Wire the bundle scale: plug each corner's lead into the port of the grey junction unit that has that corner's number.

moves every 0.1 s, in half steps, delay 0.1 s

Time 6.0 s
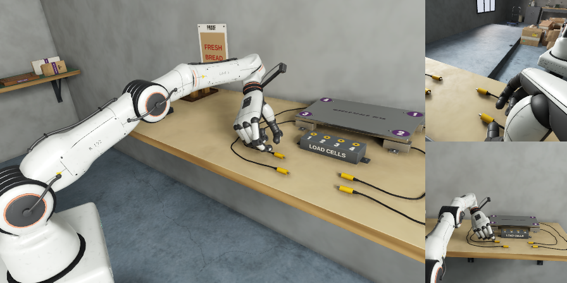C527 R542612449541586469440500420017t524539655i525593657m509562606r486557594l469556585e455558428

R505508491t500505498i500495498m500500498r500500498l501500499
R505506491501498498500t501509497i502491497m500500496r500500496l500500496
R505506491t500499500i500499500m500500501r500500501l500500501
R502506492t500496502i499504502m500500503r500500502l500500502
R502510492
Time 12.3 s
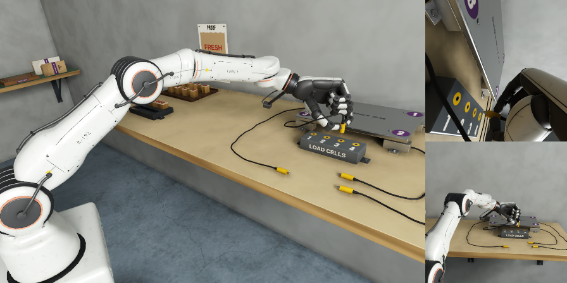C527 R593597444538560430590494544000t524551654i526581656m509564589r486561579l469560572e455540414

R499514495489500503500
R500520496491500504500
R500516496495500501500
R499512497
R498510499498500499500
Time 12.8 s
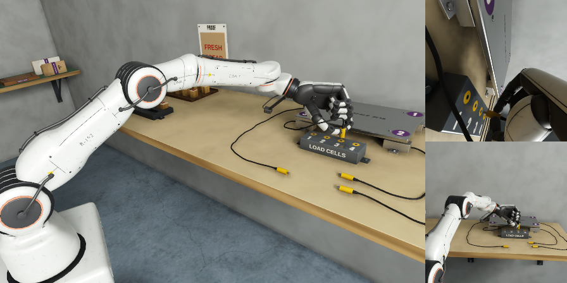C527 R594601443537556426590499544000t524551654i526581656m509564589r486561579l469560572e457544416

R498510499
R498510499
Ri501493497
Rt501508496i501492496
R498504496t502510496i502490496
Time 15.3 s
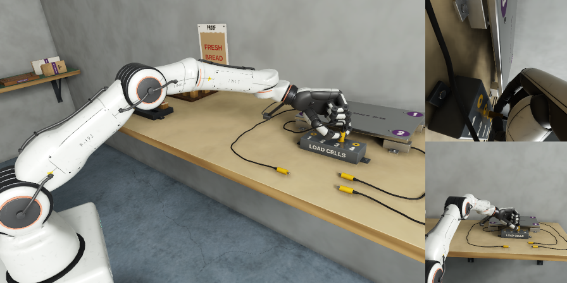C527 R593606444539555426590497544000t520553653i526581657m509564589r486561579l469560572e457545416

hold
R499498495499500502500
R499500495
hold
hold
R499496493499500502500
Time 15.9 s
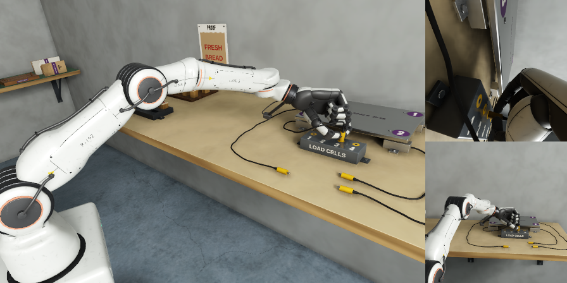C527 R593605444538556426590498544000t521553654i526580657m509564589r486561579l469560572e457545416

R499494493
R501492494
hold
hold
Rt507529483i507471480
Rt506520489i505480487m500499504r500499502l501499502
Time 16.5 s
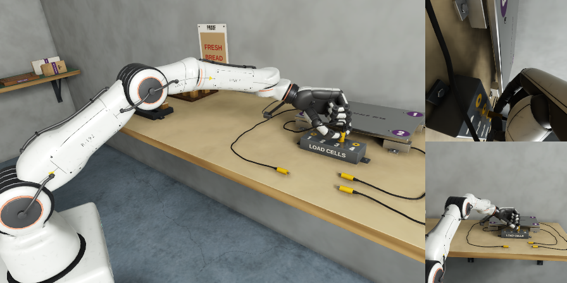C527 R593605444538555426589499545000t522553654i526580657m509564589r486561579l469560572e457545416

Rt504501498i501498495m500499508r500499506l502497507
Rt503488502i499511499m500498510r500495510l502495509
Rt502486503i498514500m500499506r500497510l501498509
Rt500486503i498514502m500497506l500499505
R498500499t500495499i500505500m499500507r500500503
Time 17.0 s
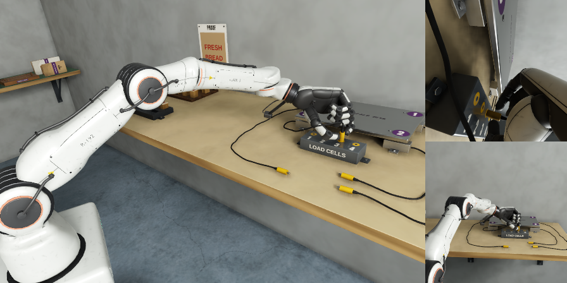C527 R594604443538555426590499544016t524539656i524594657m509561600r486557592l470555583e457545416

R497498501t500500498i500499500r500500502l500500502
R492488509i500498500
R486476524
R477458549l501500500
R470442568504498498500
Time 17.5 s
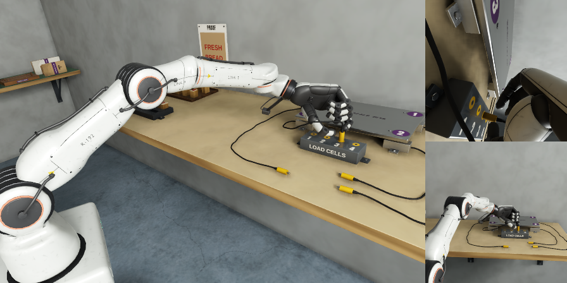C527 R591600449538556426590499545017t524539654i524594657m508561605r486557594l469555585e456545418

R468420576512496491500
R470406568523500483500
R468404539543524481500
R463416504560546484500
R450434474566560485500
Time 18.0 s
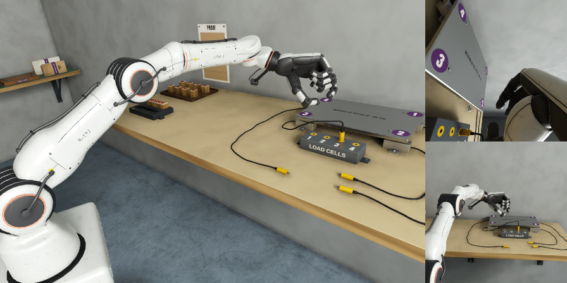C527 R584580463538568437592478532017t524540654i524594657m508561605r486557594l470555585e451542422

R437454453562566487500
R431472443558572487500
R432486438551576488500
R430498437545580486500
R430504437540582486500
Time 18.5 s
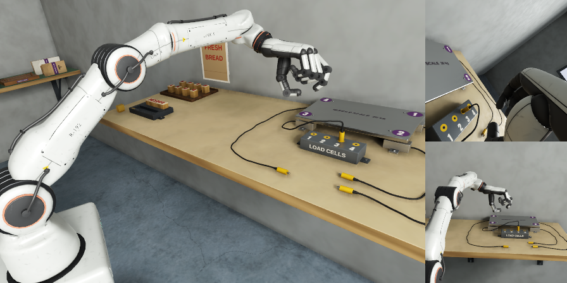C527 R566572453519592466584467456017t524540654i524594657m508561605r486557594l470555585e446533418

R430512437535582483500
R432522438530582480500
R433536439527584476500
R439548442523584472500
R446560446519584467500
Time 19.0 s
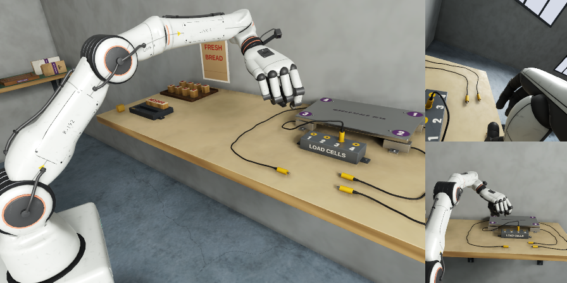C527 R547579438524596484514481403017t524540654i524594657m508561605r486557594l470555585e442526414

R452572452515584465500
R464584459511584465500
R474594465508584466500
R485602470505566475500
R491600476502542485500
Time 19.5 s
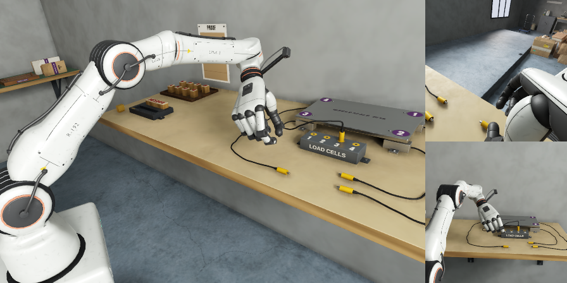C527 R539601428539587471442499418017t524540654i524594657m508561605r486557594l470555585e448533415

R497576482499520493500
R499548490
R500520496
hold
hold
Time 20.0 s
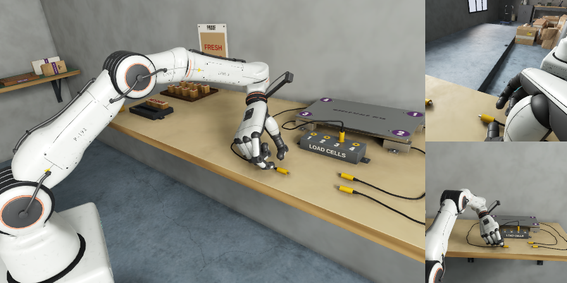C527 R539613426540585466435500424017t524540654i524594657m508561605r486557594l470555585e451537416

hold
hold
R498498499
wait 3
R499500497
R502504497500502500500t500506498i501494497m500500498r500501499l500500498
R504508493500504500500t500503500i500497500m500501500r500500501l501500500
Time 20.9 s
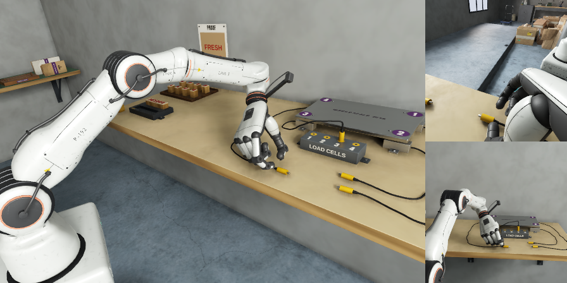C527 R539613426539586467435500424016t524540654i524594657m508561605r486557593l470555585e451537416

R506508494500504500500t500508498i501492497m500501498r500500498l500500499
R504506493500504500500t500500501i500500501m500501501r500500501l500500501
R504508493500504500500t500505498i501494498m500500499r500500498l500500499
R504508493500504500500t500497502i499502502m500500502r500500501l500500501
R504508493t500497501
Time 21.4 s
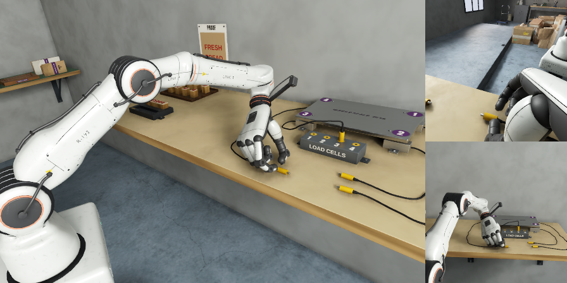C527 R541616425538586465432500427006t524547653i525587655m509562604r486557593l470555584e454540416

R503508495
R502510497i500501500
R501510498l501500500
R499508497
R499504497
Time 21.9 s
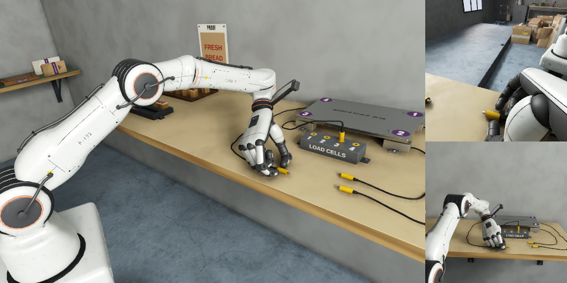C527 R542619424537586464431500427012t524543654i525590657m509562605r486557594l470555585e455542416

R498504499
R498506499
R499498497
hold
hold
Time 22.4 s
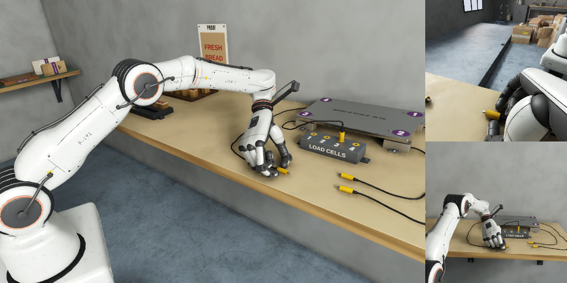C527 R542619424537586465432500427012t525543654i525590656m509562605r486557594l470555585e455542416

hold
R498498499
hold
Rt500502500i500498500
R498500499t500505500i500495500
R498502499
Ri501495500
Rt499502500i500495500
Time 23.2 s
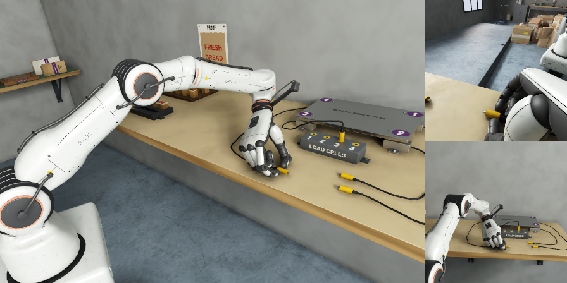C527 R542619424538586465432500427005t525547654i525586656m509562605r486557594l470555585e455542416

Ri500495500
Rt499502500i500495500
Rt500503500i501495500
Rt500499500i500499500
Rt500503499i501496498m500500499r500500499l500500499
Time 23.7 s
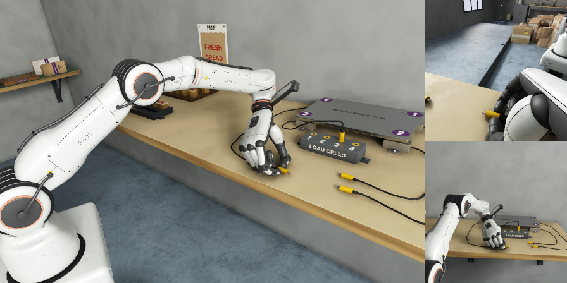C527 R542619424538586465432500427001t525549654i526581657m509562605r486557594l470555585e455542416

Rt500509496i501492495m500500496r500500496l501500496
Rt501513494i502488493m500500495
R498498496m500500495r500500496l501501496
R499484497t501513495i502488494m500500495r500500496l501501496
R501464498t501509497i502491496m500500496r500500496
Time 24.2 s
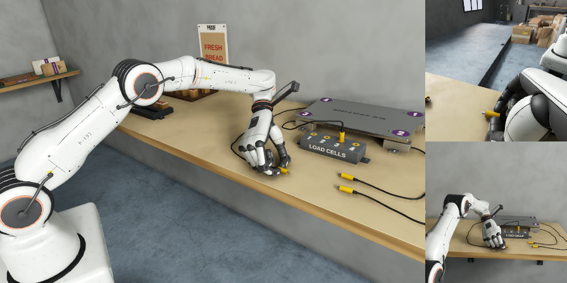C527 R542619424537586465432500427000t525551653i526579656m509562598r486557588l470556579e455542416

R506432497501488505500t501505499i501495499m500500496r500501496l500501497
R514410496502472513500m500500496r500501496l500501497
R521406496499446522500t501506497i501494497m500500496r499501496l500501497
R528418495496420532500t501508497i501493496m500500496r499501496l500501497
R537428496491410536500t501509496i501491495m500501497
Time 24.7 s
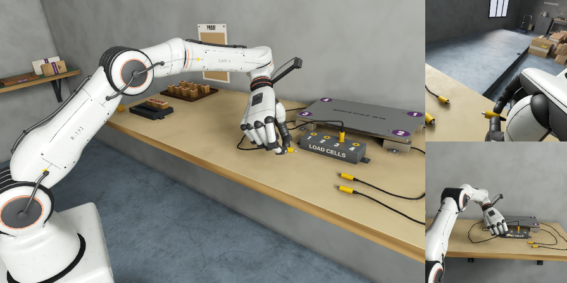C527 R546598424534592479465491407000t525550654i526579656m509562592r486558582l470558574e448530412

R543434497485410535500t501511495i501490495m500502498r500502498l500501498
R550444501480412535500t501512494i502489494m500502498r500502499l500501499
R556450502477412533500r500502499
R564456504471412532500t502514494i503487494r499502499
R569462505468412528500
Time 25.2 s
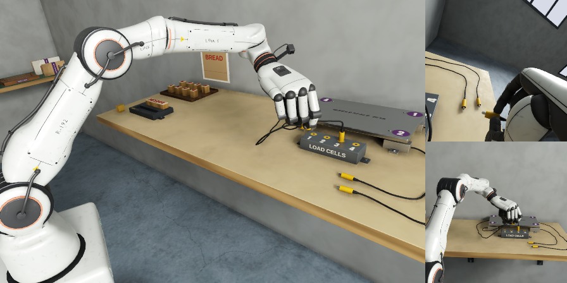C527 R560584425515597481549476416000t525551654i526579656m509564589r486560580l469559572e443522406

R573472509463412525500
R572480511460416521500
R573488514457416519500
R573494514454416515500
R572502518450418511500
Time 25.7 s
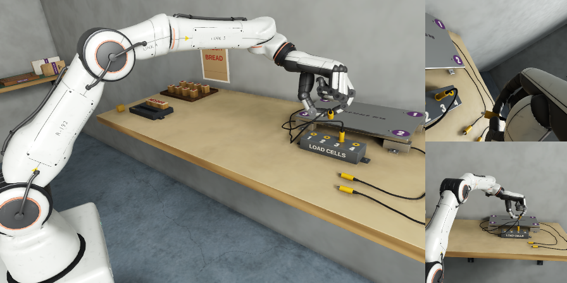C527 R579579427517587455596476488000t525551655i528579657m509564589r485561579l469559572e446523403

R570508522448418507500
R567526529445420503500
R565542532445424499500
R554568531463446497500
R544586527482470499500
